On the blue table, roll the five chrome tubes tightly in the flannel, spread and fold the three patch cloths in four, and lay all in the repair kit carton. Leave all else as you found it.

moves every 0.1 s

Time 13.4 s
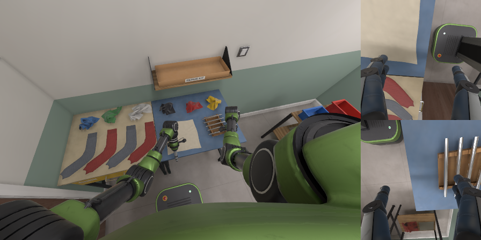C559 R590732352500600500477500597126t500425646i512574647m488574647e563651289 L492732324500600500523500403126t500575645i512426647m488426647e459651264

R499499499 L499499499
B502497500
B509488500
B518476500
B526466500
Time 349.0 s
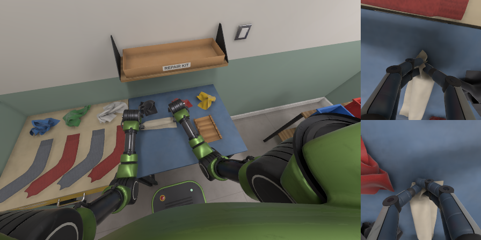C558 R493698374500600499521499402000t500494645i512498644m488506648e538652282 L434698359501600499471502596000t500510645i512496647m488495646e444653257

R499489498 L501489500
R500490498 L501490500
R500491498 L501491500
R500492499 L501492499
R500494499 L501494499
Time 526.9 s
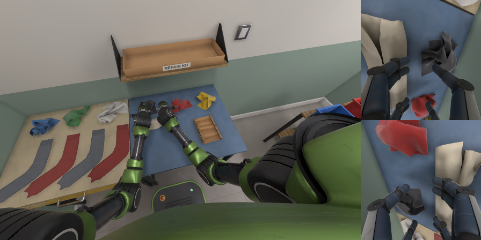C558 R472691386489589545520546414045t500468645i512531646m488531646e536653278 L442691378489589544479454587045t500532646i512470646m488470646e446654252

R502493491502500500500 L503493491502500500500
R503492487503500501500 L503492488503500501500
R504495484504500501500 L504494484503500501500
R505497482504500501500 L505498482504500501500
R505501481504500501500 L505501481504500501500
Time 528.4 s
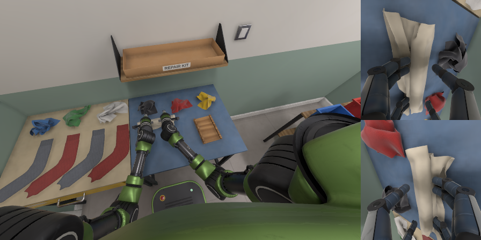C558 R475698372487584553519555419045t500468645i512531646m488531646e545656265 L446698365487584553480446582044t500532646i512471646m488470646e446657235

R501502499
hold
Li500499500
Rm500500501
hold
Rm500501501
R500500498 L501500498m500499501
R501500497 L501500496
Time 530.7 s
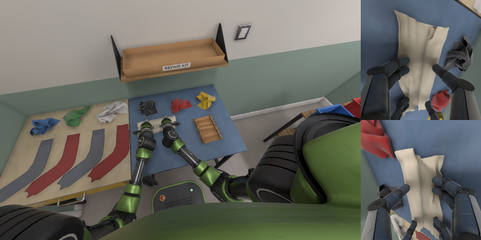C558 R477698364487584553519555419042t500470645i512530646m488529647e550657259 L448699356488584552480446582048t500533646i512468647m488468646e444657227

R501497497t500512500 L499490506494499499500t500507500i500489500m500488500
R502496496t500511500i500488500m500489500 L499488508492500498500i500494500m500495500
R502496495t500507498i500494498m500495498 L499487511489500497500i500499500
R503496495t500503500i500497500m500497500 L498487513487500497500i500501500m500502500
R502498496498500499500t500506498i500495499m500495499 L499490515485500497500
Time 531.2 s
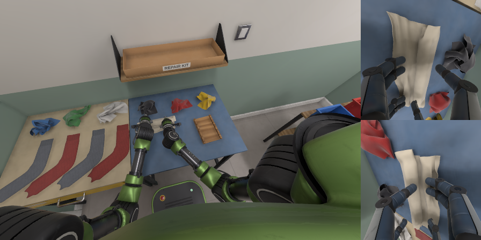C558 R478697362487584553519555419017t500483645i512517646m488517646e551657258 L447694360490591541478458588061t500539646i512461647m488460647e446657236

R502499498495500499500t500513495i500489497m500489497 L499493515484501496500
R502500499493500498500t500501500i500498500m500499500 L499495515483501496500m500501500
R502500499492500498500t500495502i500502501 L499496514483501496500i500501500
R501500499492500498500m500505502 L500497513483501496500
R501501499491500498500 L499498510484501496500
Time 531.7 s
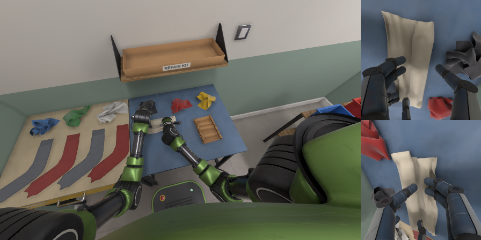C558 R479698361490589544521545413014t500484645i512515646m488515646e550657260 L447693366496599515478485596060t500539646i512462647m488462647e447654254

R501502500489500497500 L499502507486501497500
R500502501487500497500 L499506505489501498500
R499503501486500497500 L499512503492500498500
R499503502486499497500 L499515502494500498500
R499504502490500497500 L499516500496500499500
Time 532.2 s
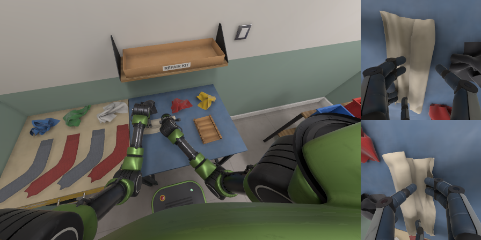C558 R479699362494596526522527406015t500483645i512515646m488515646e545656265 L446697368500600500478500598060t500539646i512462647m488462647e447651265

R499505502494500498500 L500515500497500499500
R500506500 L501512499
R500505500499500500500 L501509499
L501505499
hold
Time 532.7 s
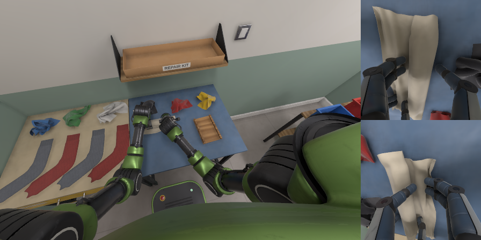C558 R479701362495597522523523405015t500483645i512515646m488515646e543656268 L446702368501600498478502598060t500539646i512462647m488462647e446650266

R501501499
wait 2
Ri500502501 L500499498t500492500i500509500m500508500
L500499497t500497500i500503500m500503500
Rm500501500 L501499496t500487497i500510498m500510498
Rm500501500 L501499496t500495500i500506500m500505500
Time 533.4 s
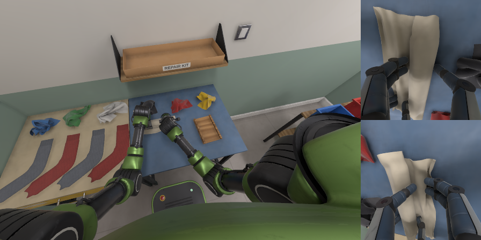C558 R479701362495597522523523405015t500483645i512515646m488515646e543656268 L446702368501600498478502598051t500535646i512466647m488466647e446650265

Rm500501501 L501499495t500495500i500505500
Ri500503502m500501501 L501500495t500501501m500504501
L501500495t500489498i500508498m500507499
Rm500502501 L501500496t500478493i500516495m500515496
L501500497t500472490i500520494m500519494
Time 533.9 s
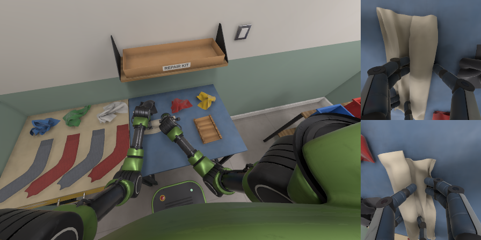C558 R479701362495597522523523405015t500483645i512515647m488516647e543656268 L447702366501600498478502598044t500532645i512471646m488470646e446651264

Lt500475492i500518495m500518495
Ri500504501 Lt500478493i500516496m500517496
Lt500483496i500514497m500513497
Lt500487497i500511498m500510498
Rm500501500 Lt500492499i500507499m500506499
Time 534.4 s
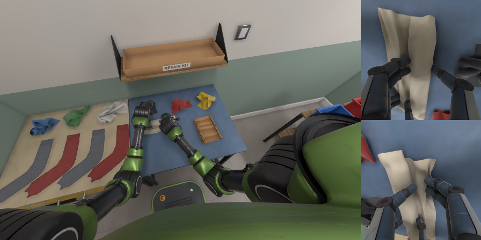C558 R479701362495597522523523405015t500483645i512515647m488516647e543656268 L447701366501600498478502598038t500527644i512472646m488472646e446651264

Rt500499501 Lt500497501i500504500m500503500
hold
hold
Ri500504501 Lt500494499
Lt500492498i500506499m500505499
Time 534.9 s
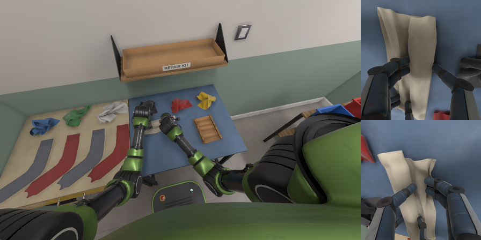C558 R479701362495597522523523405015t500483646i512515646m488516647e543656268 L447701366501600498478502598043t500531646i512470647m488471647e446651264

Lt500491498i500507499
Ri500504502 Lt500490498m500506499
Lt500490498i500508499m500507499
Ri500505502 Lt500489497i500509498
Lt500488497m500508498
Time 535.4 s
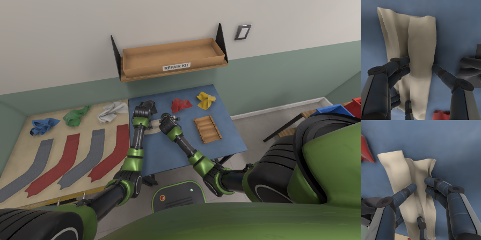C558 R479701362495597522523523405016t500483646i512515647m488516647e543656268 L447701366501600498478502598042t500530645i512470647m488471647e446651264

L500503498t500488497i500510498m500509498
L500504498t500491498i500508498m500507498
L500505498t500495499i500505499m500503499
L500506498
L500506498
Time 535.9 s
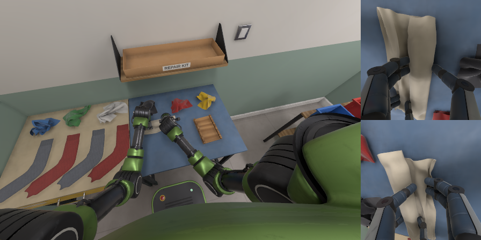C558 R479701362495597522523523405016t500483646i512515647m488516647e542656268 L447702366501600498478502598043t500530645i512470646m488471646e446651264

Lt500493499i500507499m500505499
Rt500500499 Lt500491499m500506499
Li500508499
Lt500489498i500509499m500507499
Lt500488498i500510499m500508499
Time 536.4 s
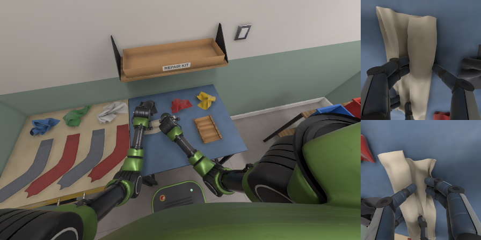C558 R479701362495597522523523405016t500483645i512515647m488516647e542656268 L447702366501600498478502598044t500531645i512469646m488470646e446651264

Rt500500501 Lt500487497i500510498m500509499
Ri500506502 Li500511498
Lt500486497i500512498m500510499
Lt500485496m500511498
Lt500484496i500513498
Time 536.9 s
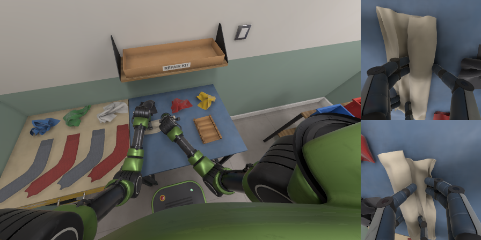C558 R479701362495597522523523405016t500483646i512516647m488516647e542656268 L447702366501600498478502598043t500530645i512470646m488471646e446651264

Rm500499500 Lt500483495i500514497m500512497
Rm500499500 Lt500483495m500513497
Lt500483495i500515497
Lt500482495m500514497
Lt500483495
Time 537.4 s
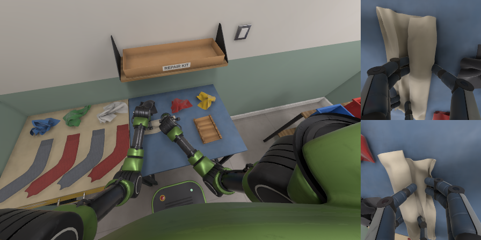C558 R479701362495597522523523405015t500483646i512516647m488515647e542656268 L447702366501600498478502598041t500529644i512470646m488471646e446651264

Rt500500499m500501500
Lm500513498
Lt500484496m500513497
hold
hold
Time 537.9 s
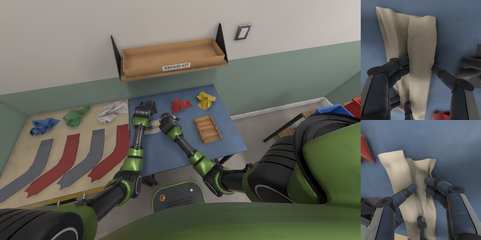C558 R479701362495597522523523405015t500483645i512516647m488516647e542656268 L447702366501600498478502598041t500529644i512470646m488471646e446651264

Rt500500501
hold
hold
hold
Rt500499500
Ri500506501
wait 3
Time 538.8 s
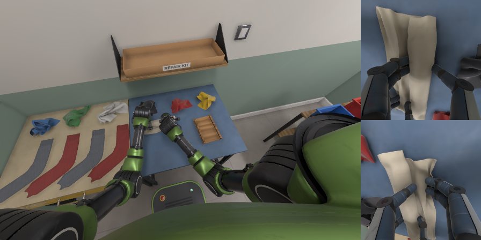C558 R479701362495597522523523405016t500483646i512517646m488516647e542656268 L447702366501600498478502598041t500529644i512470646m488471646e446651264

Ri500505502
hold
Li500514497
hold
hold
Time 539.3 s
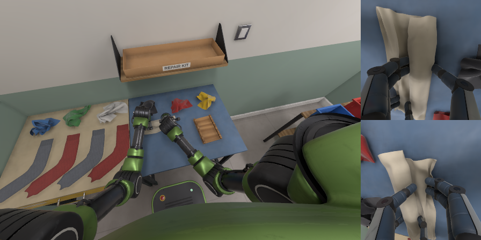C558 R479701362495597522523523405016t500483646i512517646m488516647e542656268 L447702366501600498478502598041t500529645i512470646m488471646e446651264

hold
Ri500504502
hold
Lt500478493i500519495m500517496
L500502498t500472490i500524494m500522494
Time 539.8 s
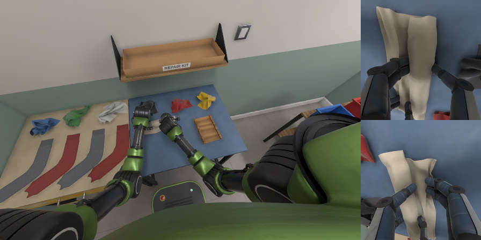C558 R479701362495597522523523405016t500483646i512516647m488516647e542656268 L447702366501600498478502598041t500529644i512470646m488471646e446651264

L500501498t500472489i500524493
L500500498t500473490
Ri500504502 L500501497t500478493i500519495m500518495
Rt500499500 L500501497t500483495i500516496m500515496
L501502497t500490498i500512497m500510497
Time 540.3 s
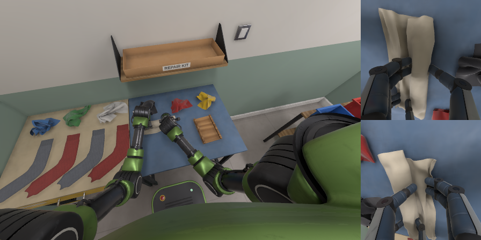C558 R479701362495597522523523405015t500484645i512516647m488516647e542656269 L447700366501600499478502598030t500521642i512474646m488475646e446651264

L500502497t500494500i500509499m500508499
L500501498t500498501i500506499m500504499
L500501498t500499501i500504500m500502500
L500501498
Lm500503500
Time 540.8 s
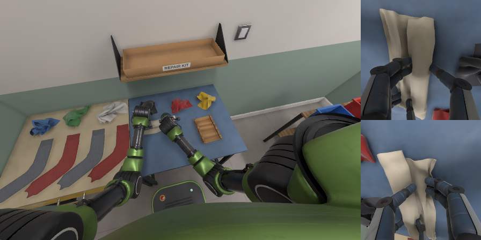C558 R479701362495597522523523405016t500483645i512516647m488516647e542656268 L447700366501600498478502598033t500525644i512475646m488475646e446651264

L500501498
Rt500501500i500504501
Li500504499
Lt500495499
Ri500503501 Lt500496499i500503499
Lt500497500m500502500
Li500502500
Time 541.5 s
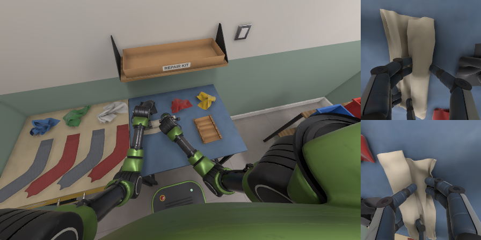C558 R479701362495597522523523405016t500484645i512516647m488516647e542656268 L447700365501600498478502598033t500525644i512476646m488475646e446651263

Lt500498500i500501500
hold
Lm500501500
Lt500498500
hold
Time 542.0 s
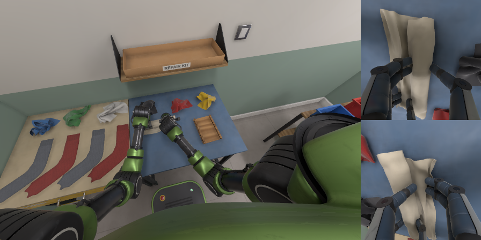C558 R479701362495597522523523405016t500484645i512516647m488516647e542656268 L447700365501600498478502598034t500526645i512476646m488475647e446651263

Lt500499500i500501500m500501500
Li500500501
hold
hold
hold
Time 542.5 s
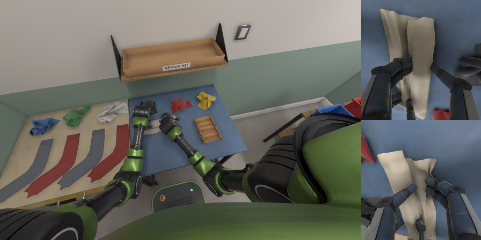C558 R479701362495597522523523405015t500484645i512516647m488516647e542656268 L447700365501600498478502598035t500527645i512475647m488474647e446651263

R500503499t500494500i500509501m500506500 Lm500501500
Rt500489500i500515501m500510500
R501503498499500500500t500490500i500517501m500510500
R501503497497500500500t500492500i500517501m500510500
R501503497496500499500t500494501i500515502m500509501
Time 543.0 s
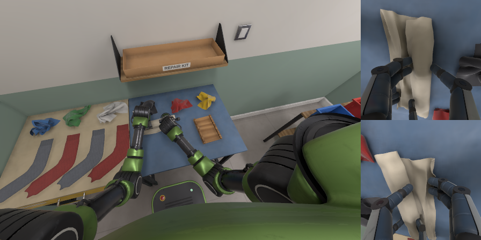C558 R479701362495598521523522405031t500475645i512524645m488523646e542655269 L447700365501600498478502598035t500527645i512475647m488475647e446651263

R501503497495500499500t500495500i500513502m500508501
R501504497496500499500i500512502
R502504497496500499500t500499500i500508502m500504501
R502504497496500499500t500505499i500499500m500498500
R502504497496500499500t500511497i500493499m500493499
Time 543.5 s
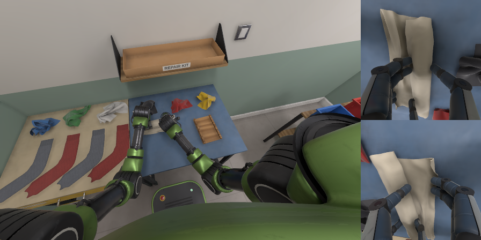C558 R479701361496599515523515404038t500473645i512528646m488527646e541655270 L447700366501600498478502598035t500527645i512475647m488475647e446651263

R501503497497500499500t500517495i500488498m500488498
Rt500513496
Rt500492503i500504502m500506502
Ri500509503
Rt500487504i500510503m500511503
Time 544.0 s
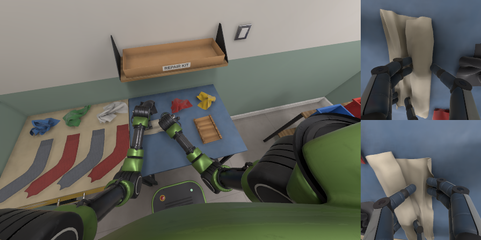C558 R479702360497599512523512404020t500482643i512519645m488519645e540655271 L447700365501600498478502598035t500527645i512475647m488475647e447651263

Ri500509502m500509502
Ri500508502
Rm500507502
hold
Ri500506502m500506501
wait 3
Rm500504501
hold
Rm500503501
hold
hold
Rm500502501
hold
hold
Ri500506501
Rm500502501
